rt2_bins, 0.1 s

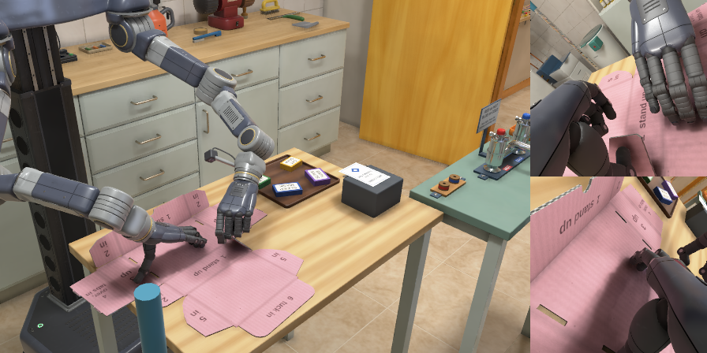R 563 -144 -3, 10 2 -100, 0 100 2, 96, tips 15 -37 106, 21 130 107, 4 129 109, -13 131 105, -30 124 84. L 651 -40 43, 9 -23 -97, -35 91 -24, 23, tips 16 -20 107, 16 -73 108, 6 -44 75, -10 -40 66, -21 -39 59. Base. Camera 1304 -756 741, -53 70 -48, 79 61 1

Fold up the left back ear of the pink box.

0 128 128 128 128 128 128 0 128 128 128 128 128 128 128 128 128 128 128 128 128 128 128 128 124 125 126 127 128 195 128 128 128 128 128 128 128 128 128 128 128 128 128 128 128 128 128 128
